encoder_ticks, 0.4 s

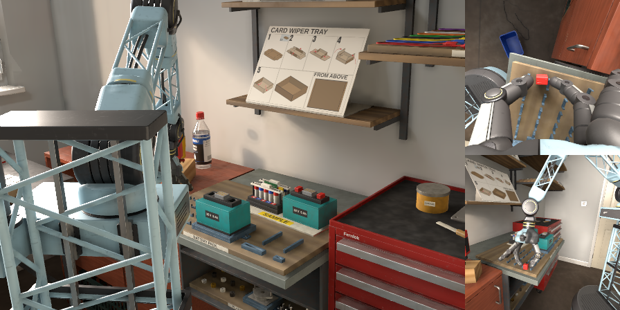R joints -2 54 7 97 13 23 17, 766 138 911, 8 19 -98, 92 -39 0, 31, tips 0 -30 176, 30 124 158, 0 24 178, -30 124 158. Torso joints 668. Base. Camera -934 -416 1633, 94 16 -31, 16 -99 -4
2022,2666,2123,3154,2195,2312,2240,31,0,-30,176,30,124,158,0,24,178,-30,124,158,668,0,0,2048

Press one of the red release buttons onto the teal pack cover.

1997,2670,2104,3135,2157,2345,2219,30,0,-27,175,30,126,156,0,27,179,-30,125,157,668,0,0,2048
